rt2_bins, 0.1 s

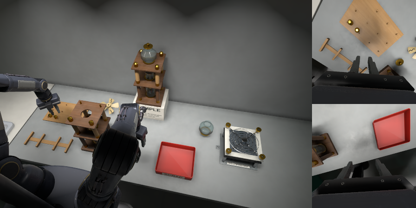R 328 -259 1051, 0 0 -100, -21 -98 0, 70. L 480 291 949, 0 0 -100, 60 -80 0, 24. Base. Camera -116 -468 1887, 63 15 -77, 21 -98 -2

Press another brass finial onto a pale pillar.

0 128 128 128 128 128 128 93 135 139 116 130 128 142 188 128 128 128
